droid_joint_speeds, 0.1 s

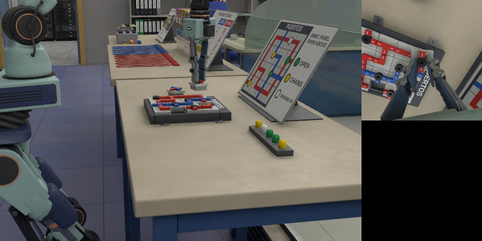R joints -8 35 -24 93 17 57 46, 550 -86 955, 0 1 -100, 93 36 0, 20. Torso joints 350. Base. Camera -114 -1401 1217, 40 88 -27, 91 -42 0

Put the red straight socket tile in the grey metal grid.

[0.34, 0.06, -0.15, -0.04, 0.13, 0.07, 0.09, 0.93, 0.000, 0.000, 0.000, 0.00]
